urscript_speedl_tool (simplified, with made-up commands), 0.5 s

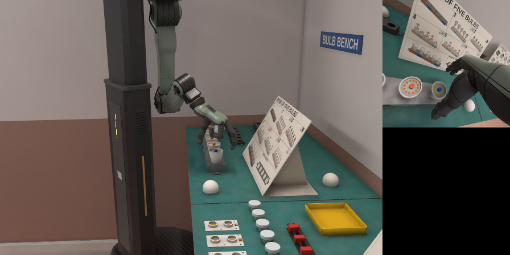R 91 479 1442, 0 100 0, 93 0 -38, 115, tips 20 -13 147, 30 125 149, 8 125 150, -13 48 79. Base. Camera 593, 0 28 96, 100 2 0

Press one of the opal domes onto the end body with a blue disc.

speedl(in_tool([0.121, 0.093, -0.069, 0.00, 0.00, 0.00]), a=5)
rq_move(79)
set_thumb([0.000, 0.035, 0.002])
set_index([0.000, -0.038, 0.001])
set_middle([0.000, -0.035, 0.000])
set_ring([0.000, 0.000, 0.000])
set_base([0.000, 0.000, 0.000])
